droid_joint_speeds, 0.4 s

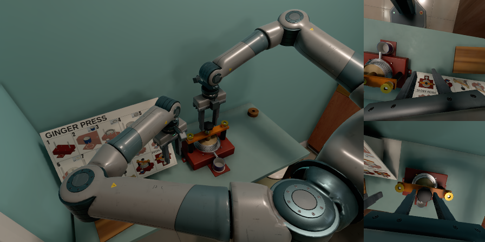R joints 107 9 -111 98 -76 70 91, 557 41 187, 0 0 -100, -13 -99 0, 57. L joints 84 50 -88 118 -95 90 -103, 532 247 145, 1 0 -100, -15 99 0, 50. Torso joints 870. Base. Camera 52 491 841, 62 -39 -68, -56 -83 -4

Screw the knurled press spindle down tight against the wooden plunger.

[-0.12, 0.04, 0.16, -0.01, -0.11, 0.16, -2.07, 0.56, 0.00, 0.00, 0.00, 0.00, 0.00, 0.00, 0.00, 0.61, 0.000, 0.000, 0.000, 0.000]
